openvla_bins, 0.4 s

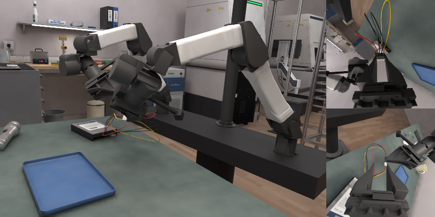R -134 -56 851, 59 73 -35, -12 -35 -93, 34. L -92 25 776, -53 39 76, -17 82 -54, 22. Camera 312, 6 -97 -23

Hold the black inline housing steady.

125 126 128 125 130 126 116 125 107 153 160 148 132 42
